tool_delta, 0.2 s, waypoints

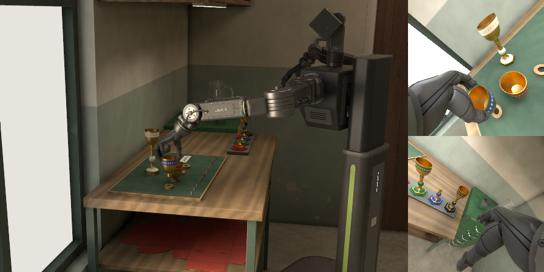R 450 364 2626, 0 100 0, -90 0 43, 81, tips 13 -10 103, 18 89 104, 3 90 105, -11 90 102, -24 88 86. L -116 516 1811, 0 100 0, 96 0 -27, 47, tips 13 -10 105, 20 -69 106, 5 -69 105, -9 -35 49, -18 -35 45. Base. Camera 1394, 0 23 97, 100 -1 0

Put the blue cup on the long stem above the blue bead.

R500500500t500500500 L545492452500500506485t500492499i499504499m500505499r500499499l500500498 B500500500
